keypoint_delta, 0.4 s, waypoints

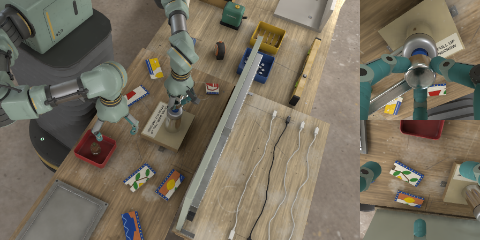R -117 950 550, 0 100 0, 70 0 72, 100, tips 0 -58 147, 50 29 147, -51 29 147. L 78 1004 689, 0 100 0, -42 0 -91, 29, tips 0 22 145, 18 -11 145, -21 -12 146. Base. Camera 1201, 8 85 52, 100 -9 0

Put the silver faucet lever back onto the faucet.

R500500500497500497503500503t500500500i501500500m499501500 L501523500505500513493499487t499470482i465519474m537524469
